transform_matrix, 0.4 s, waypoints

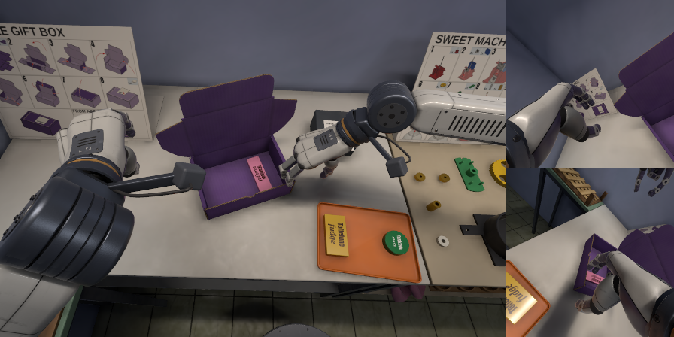R 528 -96 129, 1 0 -100, 16 99 0, 66, tips 15 6 124, 23 87 125, 6 87 125, -10 40 66, -21 39 59. L 590 227 290, 42 2 -91, -91 -3 -42, 40, tips 15 -20 125, 23 -74 126, 7 -74 125, -10 -40 66, -21 -39 59. Camera 314 118 631, 47 -18 -87, -31 -95 3
right matrix: -0.988 0.155 0.008 0.528 0.155 0.988 0.000 -0.096 -0.008 0.001 -1.000 0.129; gripper: 0.066; thumb: 0.015 0.006 0.124; index: 0.023 0.087 0.125; middle: 0.006 0.087 0.125; ring: -0.010 0.040 0.066; little: -0.021 0.039 0.059
left matrix: 0.038 -0.906 0.421 0.590 -0.999 -0.034 0.018 0.227 -0.002 -0.421 -0.907 0.290; gripper: 0.040; thumb: 0.015 -0.020 0.125; index: 0.023 -0.074 0.126; middle: 0.007 -0.074 0.125; ring: -0.010 -0.040 0.066; little: -0.021 -0.039 0.059

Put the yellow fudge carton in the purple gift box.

right matrix: -0.949 0.315 -0.001 0.425 0.315 0.949 0.002 -0.139 0.001 0.002 -1.000 0.100; index: 0.023 0.088 0.125
left matrix: 0.039 -0.906 0.421 0.591 -0.999 -0.034 0.019 0.228 -0.003 -0.421 -0.907 0.290; gripper: 0.039; middle: 0.007 -0.073 0.125; ring: -0.010 -0.040 0.065
